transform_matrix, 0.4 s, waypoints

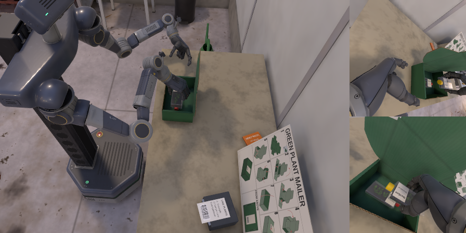R 496 76 119, -1 0 -100, 100 -3 -1, 49, tips 14 13 125, 21 77 125, 4 77 126, -12 77 122, -27 76 109. L 494 332 104, -11 -96 -27, -88 -3 47, 96, tips 15 12 123, 23 -105 124, 6 -106 126, -10 -40 66, -21 -39 59. Base. Camera 519 -728 1119, -2 55 -83, 100 6 1
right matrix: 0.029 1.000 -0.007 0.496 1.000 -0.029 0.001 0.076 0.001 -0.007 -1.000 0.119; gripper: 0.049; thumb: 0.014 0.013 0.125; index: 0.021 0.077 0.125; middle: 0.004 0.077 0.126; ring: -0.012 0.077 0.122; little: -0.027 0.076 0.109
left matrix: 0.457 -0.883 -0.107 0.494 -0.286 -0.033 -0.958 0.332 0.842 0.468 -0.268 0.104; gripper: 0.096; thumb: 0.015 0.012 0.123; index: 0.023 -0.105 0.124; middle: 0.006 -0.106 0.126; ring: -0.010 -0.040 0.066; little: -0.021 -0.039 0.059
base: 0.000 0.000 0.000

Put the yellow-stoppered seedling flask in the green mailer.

right matrix: 0.029 1.000 -0.003 0.497 1.000 -0.029 0.006 0.106 0.006 -0.003 -1.000 0.117; gripper: 0.034; thumb: 0.013 0.036 0.121; index: 0.021 0.065 0.124; middle: 0.004 0.071 0.124; ring: -0.012 0.074 0.121; little: -0.027 0.074 0.109
left matrix: 0.456 -0.884 -0.106 0.494 -0.287 -0.033 -0.957 0.332 0.842 0.467 -0.269 0.104
